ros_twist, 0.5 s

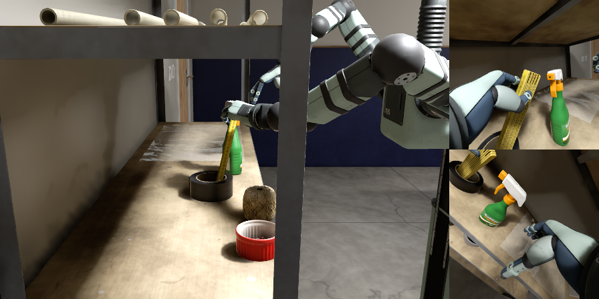R 464 -172 208, 0 0 -100, 100 0 0, 81, tips 13 -10 103, 18 89 104, 3 90 105, -11 90 102. L 568 45 189, 11 -83 -55, -85 21 -49, 9, tips 19 -42 97, 18 -67 108, 3 -61 106, -10 -58 102. Camera 599 1175 410, 1 -97 -26, -100 -1 0

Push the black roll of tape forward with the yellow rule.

right_twist: {linear: {x: 0.000, y: 0.000, z: 0.000}, angular: {x: 0.00, y: 0.00, z: 0.00}}
right_gripper: {position: 0.081}
right_thumb: {thumb_x: 0.000, thumb_y: 0.000, thumb_z: 0.000}
right_index: {index_x: 0.000, index_y: 0.000, index_z: 0.000}
right_middle: {middle_x: 0.000, middle_y: 0.000, middle_z: 0.000}
right_ring: {ring_x: 0.000, ring_y: 0.000, ring_z: 0.000}
left_twist: {linear: {x: -0.134, y: 0.000, z: 0.001}, angular: {x: 0.00, y: 0.00, z: 0.00}}
left_gripper: {position: 0.000}
left_thumb: {thumb_x: 0.000, thumb_y: 0.000, thumb_z: 0.000}
left_index: {index_x: 0.000, index_y: 0.000, index_z: 0.000}
left_middle: {middle_x: 0.000, middle_y: 0.000, middle_z: 0.000}
left_ring: {ring_x: 0.000, ring_y: 0.000, ring_z: 0.000}
